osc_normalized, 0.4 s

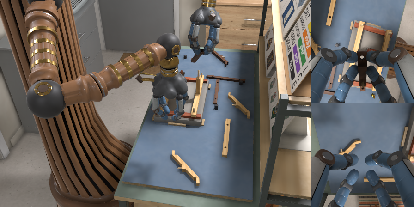R 543 -338 221, 0 1 -100, 71 71 1, 29, tips 0 -24 178, 22 0 178, 0 25 178, -23 0 178. L 613 -8 308, -8 -39 -92, -47 -80 38, 24, tips 0 23 179, 22 -1 178, 1 -21 179, -23 1 178. Base. Camera 759 -1334 1052, -21 76 -61, 97 23 -5

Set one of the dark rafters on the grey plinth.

[0.003, -0.003, -0.002, 0.000, 0.000, 0.000, 0.77, 0.000, -0.017, 0.006, 0.040, 0.003, 0.016, 0.003, 0.021, 0.016, -0.038, 0.000, 0.016, -0.058, 0.171, -0.459, 0.200, -0.222, -0.339, 0.90, 0.000, 0.000, 0.000, 0.000, 0.000, 0.000, 0.000, 0.000, 0.000, 0.000, 0.000, 0.000, 0.000, 0.000, 0.000]
